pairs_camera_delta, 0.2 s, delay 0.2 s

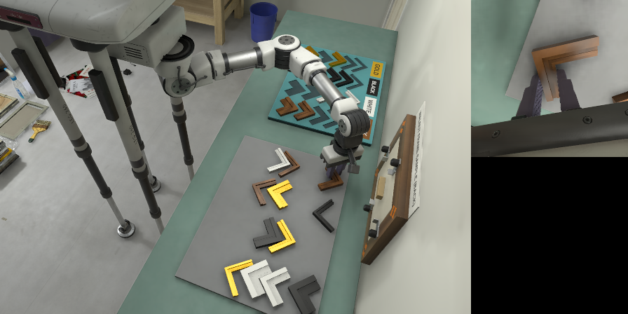R 311 49 1068, 0 62 79, -95 24 -19, 22. Base. Camera 896, 0 -62 -79

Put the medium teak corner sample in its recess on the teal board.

position x=+1 y=-54 z=+0 rotation rx=+0.0 ry=-0.5 rz=-0.8 grip=-10
